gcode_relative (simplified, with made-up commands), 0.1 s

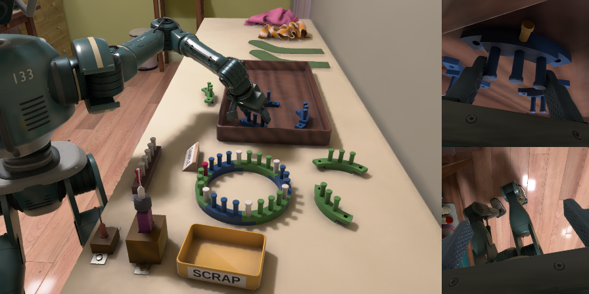R 294 -252 227, 0 0 -100, -28 -96 0, 110. L 81 657 52, -22 54 -81, -93 -38 1, 67. Base. Camera 944 108 554, -77 38 -52, 44 90 0

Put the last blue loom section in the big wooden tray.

T2 G91 G1 X0.0 Y0.0 Z0.0 A0.0 B0.0 C0.0 S83.0
